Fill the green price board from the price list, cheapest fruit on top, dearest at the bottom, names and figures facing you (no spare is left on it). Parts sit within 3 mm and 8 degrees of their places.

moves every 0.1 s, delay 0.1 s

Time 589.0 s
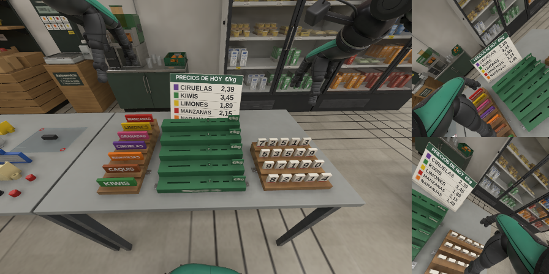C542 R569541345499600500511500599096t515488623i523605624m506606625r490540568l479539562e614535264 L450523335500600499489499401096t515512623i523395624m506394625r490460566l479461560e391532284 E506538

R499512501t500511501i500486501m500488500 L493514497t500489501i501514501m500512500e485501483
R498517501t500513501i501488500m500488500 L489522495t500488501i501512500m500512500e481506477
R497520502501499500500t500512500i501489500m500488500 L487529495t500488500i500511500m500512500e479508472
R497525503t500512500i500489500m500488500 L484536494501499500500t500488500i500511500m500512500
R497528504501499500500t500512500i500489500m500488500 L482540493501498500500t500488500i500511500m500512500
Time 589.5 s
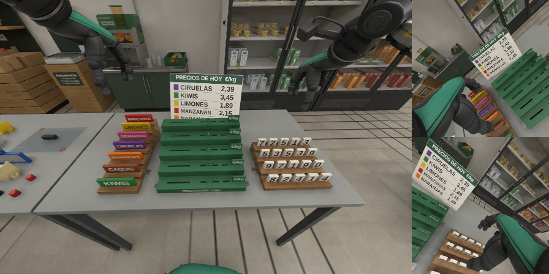C542 R568550346499600501510499600067t515505625i524585626m506589625r490540566l479539559e615539262 L445535334500600500489500401067t515495625i524415626m506411625r490460566l479461560e381535270 E506538

R497531504501498500500t500512500i500488500m500488500 L481542493501497500500t500488500i500512500m500512500
R497534503501498501500t500510500i500489500m500488500 L481543493501497499500t500490500i500511500m500512500
R497535503502498501500t500509500i500494500m500489500 L481544493501497499500t500490500i500506500m500511500
R496535504502498501500t500508500i500496500m500495500 L481544493502498500500t500492500i500504500m500505500
R496535505502498500500t500503500m500497500 L481544493502498500500t500497500m500503500
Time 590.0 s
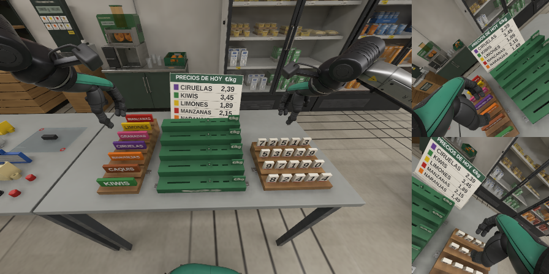C542 R566568348498600503506497600033t515521625i524569626m506570625r490540566l479539559e617545259 L435559330500600502494502400033t515478625i524431626m506430625r490460566l479461560e372531245 E506538

R497535504502498500500 L481544493501497500500
R497534504502498500500t500502500 L481544493501497500500t500494499i499503499m500504499r500499499l500499499
R496534504502498501500t500502500 L481545493502497500500t500498500i500500499m500501500r500499500l500499500
R496533504502498501500 L482544493i500499500m500499500r500500501
R497532504501498500500 L482543493501498499500
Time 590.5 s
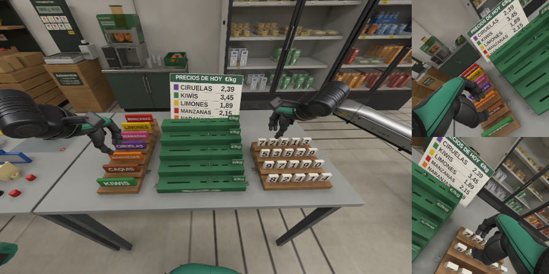C542 R564587351497600506503494600028t515525625i524568626m506568625r490540566l479539559e616552257 L425583326500600505499505400025t515473624i523433625m506433625r490459565l478460559e372523232 E506538

R497529503501499500500 L483542494501497499500
R497525503501499500500 L484540494501498500500
R498522503 L487535495
R498519502 L489530496501499500500
R498516502 L491526497
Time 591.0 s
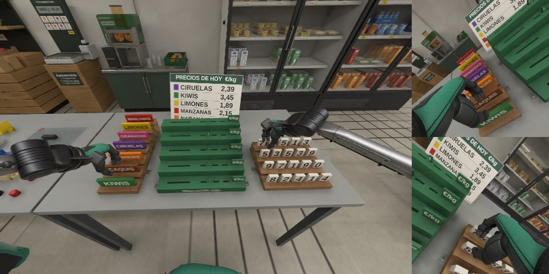C542 R562601353497600507501493600027t515525625i524568626m506568625r490540566l479539559e615556257 L416605323501600506502506400028t515474625i524432625m506432625r490460566l478460560e372523232 E506538

R498514501 L493522497
R499511501 L496517498
R499508501 L498512499
R500505501 L499506499
hold
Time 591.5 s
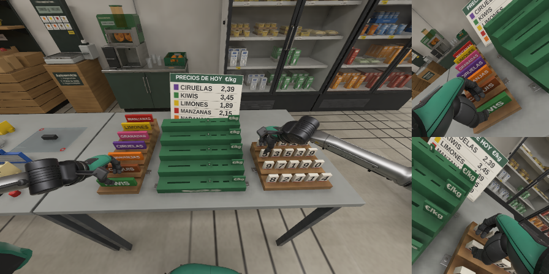C542 R561607354497600507501493600027t515525625i524568626m506568625r490540566l479539559e614558257 L414615322501600506503506400028t515474625i524432625m506432625r490460566l478460560e372525234 E506538

hold
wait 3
L499499501
hold
L500499500
hold
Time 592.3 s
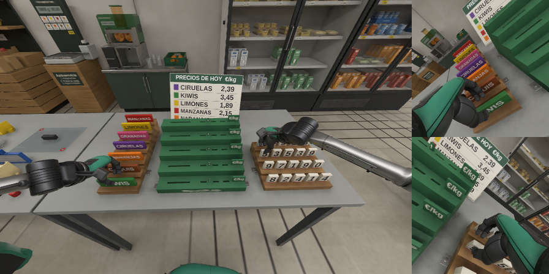C542 R561608354497600507501493600027t515525625i524568626m506568625r490540566l479539559e614558257 L413615322501600506503506400028t515474625i524432625m506432625r490460566l478460560e372525234 E506538

hold
R503503499t500503500i500497500m500498500
R506506498t500506500i500494500m500495500
R505508498i500494500m500495500
R502508499t500505500i500494500m500495500
R500507500t500505500i500494500m500495500
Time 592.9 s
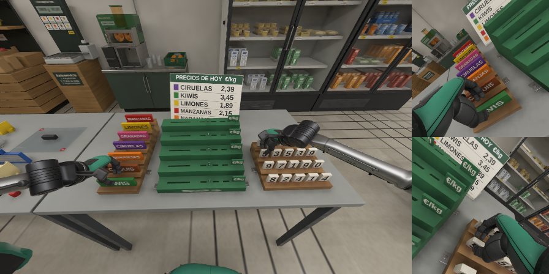C542 R563611353497600507501493600015t515531625i524561626m506563625r490540566l479539559e614559256 L413614322501600506503506400028t515474625i524432625m506432625r490460566l478460560e372525234 E506538

R499505500t500505500i500494500m500495500
R500502500t500505500i500493500m500495500
Rt500501499i499497499m500499499
Rt500508497i499495497m500497498
Rt501514495i498494497m500495497r500500497l500500498
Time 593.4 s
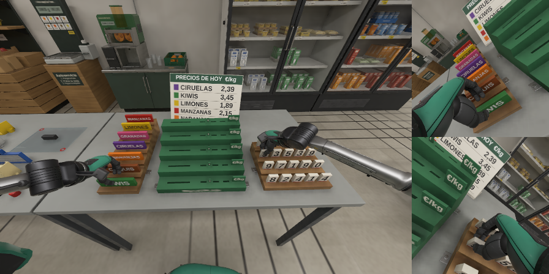C542 R563612353497600507501493600009t515534625i524556626m506558625r490540566l479539559e614559256 L413615322501600506503506400028t515474625i524432625m506432625r490460566l478460560e372525234 E506538

Rt502518494i498492497m500494497l501500497
Rr500500497
R500498500i498491497r500500497l501501497
R500495500
R500488500r500500497l500500498
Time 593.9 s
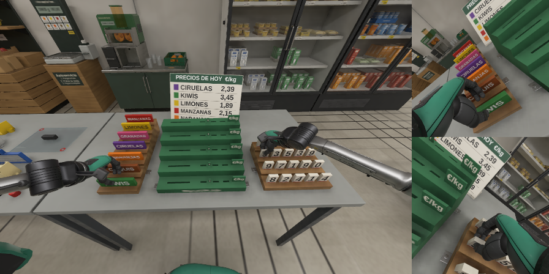C542 R563611353497600507501493600007t515535624i524557626m506558625r490540561l479540555e614559256 L413615322501600506503506400028t515474625i524432625m506432625r490460566l478460560e372525234 E506538

R499482499r500501497l500500498
R495475496
R487470492r500501498l500501498
R476470486
R466473481
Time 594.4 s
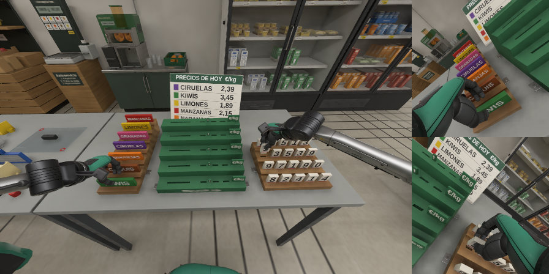C542 R557598350497600508501492600007t515535624i524557626m506558625r490541557l478541552e615556257 L413614322501600506503506400028t515474625i524432625m506432625r490460566l478460560e372525234 E506538

R460479477r500501499l500501499
R458485475
R456493474
R456499474r499501499
R458506475
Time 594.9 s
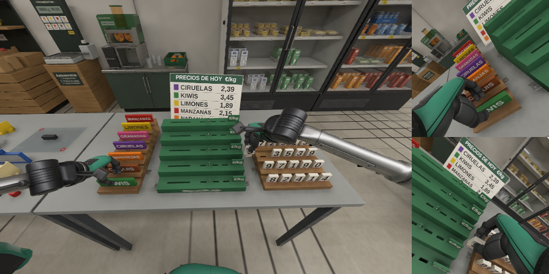C542 R532592335497600508501492600007t515535624i524557626m506558625r490542556l478542551e609558265 L413615322501600506503506400028t515474625i524432625m506432625r490460566l478460560e372525234 E506538

R461513477
R467519481
R474522485
R482523490
R488522493
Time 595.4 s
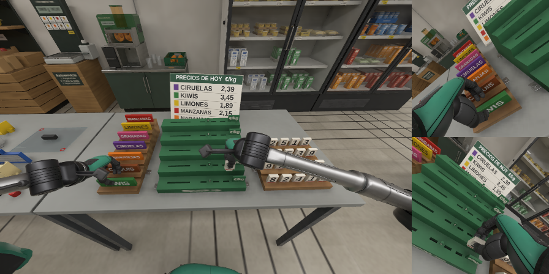C542 R518602327497600507501493600007t515535624i524557626m506558625r490542556l478542551e600565270 L414615322501600506503506400028t515474625i524432625m506432625r490460566l478460560e372525234 E506538

R493517496
R496513498
R498507499
R500502499
hold
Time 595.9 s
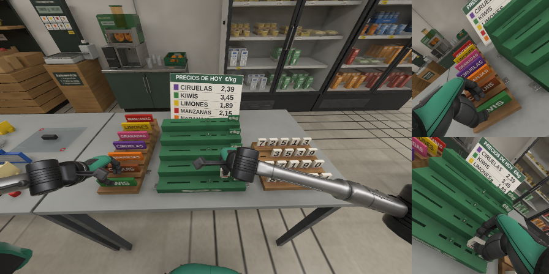C542 R516608326497600507501493600007t515535624i524557626m506558625r490542556l478542551e598568270 L413615322501600506503506400028t515474625i524432625m506432625r490460566l478460560e372525234 E506538

hold
R503501499499501501500
R506502498499503502500
R506502498499503502500
R504503499
R502508499499500500500
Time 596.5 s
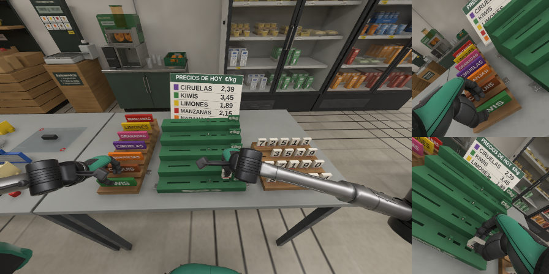C542 R518608325495600506504494600007t515535624i524557626m506558625r490542556l478542551e600568268 L413615322501600506503506400028t515474625i524432625m506432625r490460566l478460560e372525234 E506538

R500513500
R499512500
R500508500
R500506500
R500506500
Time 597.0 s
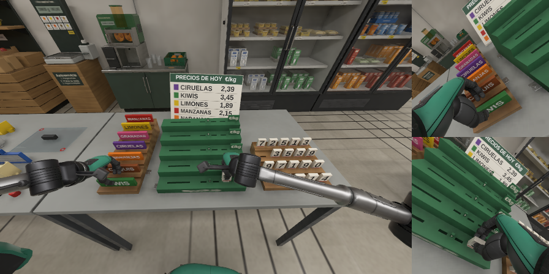C542 R518614325495600505504495600007t515535624i524557626m506558625r489542556l478542551e600569267 L413615322501600506503506400028t515474625i524432625m506432625r490460566l478460560e372525234 E506538

R500506499
R500506500
R500504500
hold
hold
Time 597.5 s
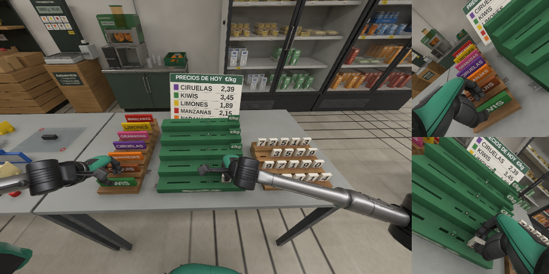C542 R518616325495600505504495600007t515535624i524557626m506558625r489542556l478542551e600570267 L413614322501600506503506400028t515474625i524432625m506432625r490460566l478460560e372525234 E506538

hold
R500500500t502508498i499495498m500497499
Rt501500500i500500501m500499500
R500498500t500499500i500501500m500501500
R500496500t500499500i500501500m500502500
R500491500t500499499i500502499m500503499
R501486500t500498500i500503500m500503500
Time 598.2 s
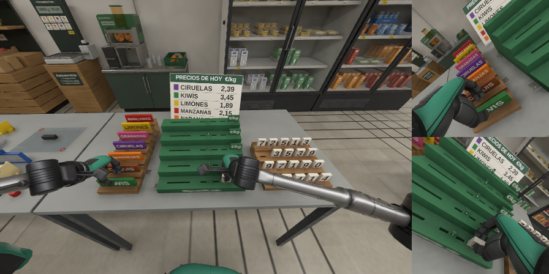C542 R518615325495600505504495600011t515533625i524559626m507560625r489542556l478542551e600569267 L413615322501600506503506400028t515474625i524432625m506432625r490460566l478460560e372525234 E506538

R505480500t500495500i500507499m500505500r500500503l500499501
R511476500r500499504l501497503
R524477500r500498507l501498505
R537482500i500501500l501499503
R544487501r500500503l500500502
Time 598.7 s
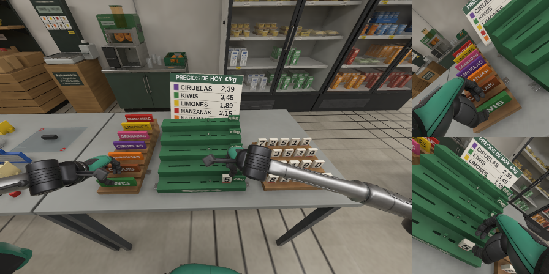C542 R526604325495600505504495600022t515528624i524566625m507565625r490540562l479539555e608563263 L414615322501600506503506400028t515474625i524432625m506432625r490460566l478460560e372525233 E506538

R547493500500499500500r500500502l500500502
R548498500r500500502
R548501500501499500500r500500502l501500502
R548503500l501500502
R549504500
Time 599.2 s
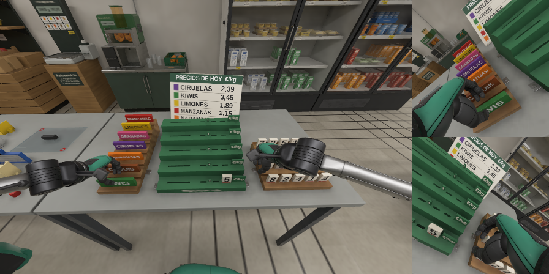C542 R551602325495600507502494600022t515528624i524565625m507566625r490540565l479539558e622552243 L413615322501600506503506400028t515474625i524432625m506432625r490460566l478460560e372525234 E506538

R549506500500500499500l500500501
R548508500500499499500
R545510500
R543512500501500500500
R537513500
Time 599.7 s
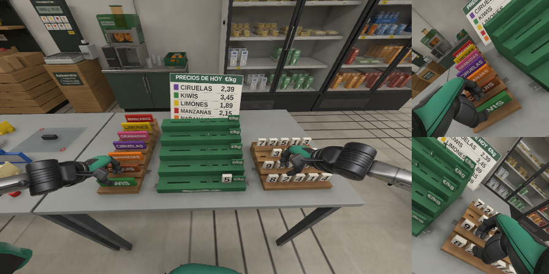C542 R577606325496600507501493600022t515528624i524565625m507566625r490540566l479539560e627543228 L413615322501600506503506400028t515474625i524432625m506432625r490460566l478460560e372525234 E506538

R530515500
R520517500
R510518500
R503516500
R500512500500500499500
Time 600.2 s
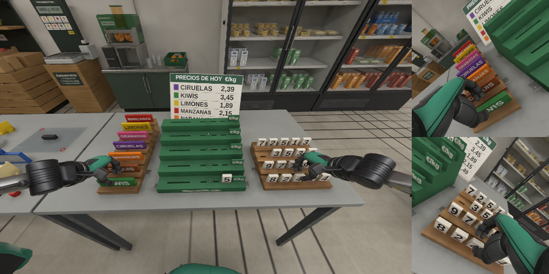C542 R589616325496600508501493600022t515528624i524565625m507566625r490540566l478539560e627542226 L413615322501600506503506400028t515474625i524432625m506432625r490460566l478460560e372525234 E506538

R499506499
hold
hold
hold
R502500503t500505500i500496500m500496500
R504501504
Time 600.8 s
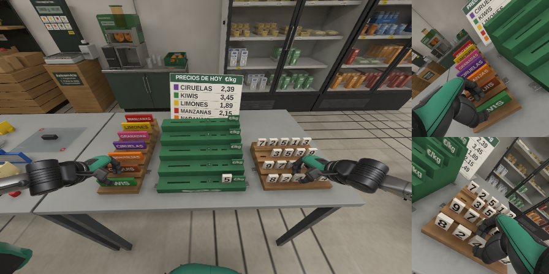C542 R589618325497600507501493600022t515528624i524565625m507565625r490540566l479539560e627543226 L413615322501600506503506400028t515474625i524432625m506432625r490460566l478460560e372525234 E506538

R503501503t500505500i500495500m500496500
R501501501t500504500i500495500m500496500
Rt500504500i500495500m500496500
Rt500504500i500495500m500496500
Rt500503499i500499499m499500500
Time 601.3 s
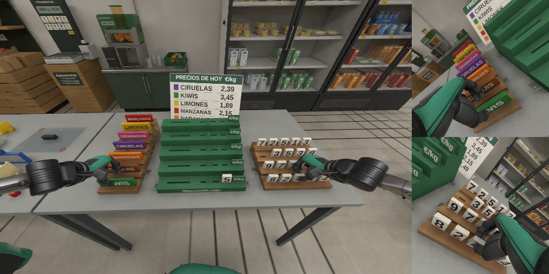C542 R590618326497600508501492600009t515534625i524558626m507559625r490540566l479539560e627543227 L413615322501600506503506400028t515474625i524432625m506432625r490460566l478460560e372525234 E506538

Rt501509497i499497498m499498498r500500499l500500499
Rt501515494i498494497m499495497r500500497l501500497
Rt502515494i498492497m500493497
R500498500t502514495r500500497l501501497
R500495500r500500497
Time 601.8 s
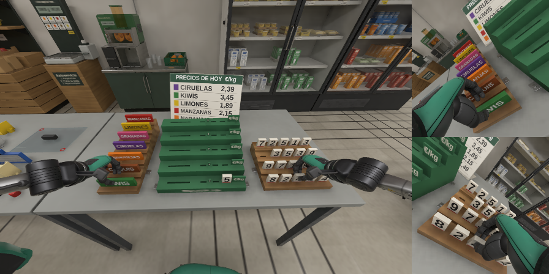C542 R590618326497600507501493600007t515536624i524558625m506559624r490540563l479539557e627543227 L413615322501600506503506400028t515474625i524432625m506432625r490460566l478460560e372525234 E506538

R500488500l501501498
R500482500r500500497l500500498
R498474500
R492468500t501513496r500501497l500500498
R477469500500500501500
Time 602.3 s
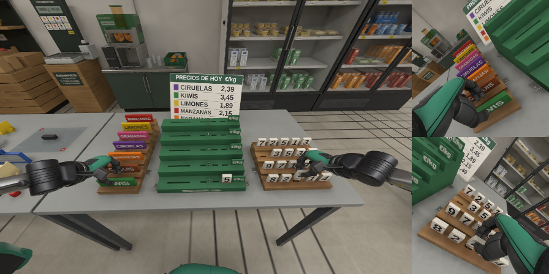C542 R589609326497600508501492600007t515536624i524558625m506559624r490540559l479540554e627540225 L413614322501600506503506400028t515474625i524432625m506432625r490460566l478460560e372525234 E506538

R463474500
R454480500t501514495r500501498l500501499
R450485500
R449489499
R449492499e489517535
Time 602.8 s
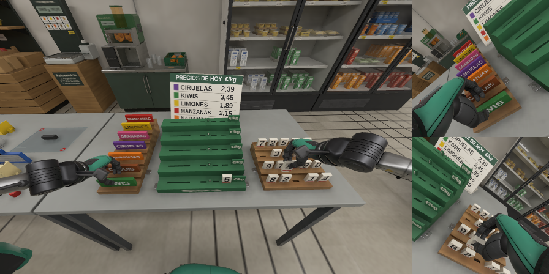C542 R564597326496600508501492600007t515536624i523558625m506559625r490542556l478541552e625547236 L413615322501600506503506400028t515474625i524432625m506432625r490460566l478460560e372525234 E506538

R449494499
R448495499r500501499l500501499
R448498499500499500500
R449499499
R449500499
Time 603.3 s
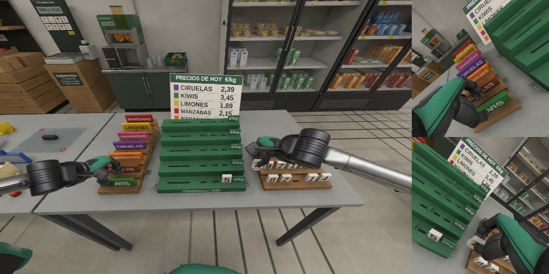C542 R539595325496600507501493600007t515536624i523558625m506559625r490543556l478542551e614558258 L413615322501600506503506400028t515474625i524432625m506432625r490460566l478460560e372525234 E506538

R449501499
R450505498
R453508498
R464514499501500500500
R476521499
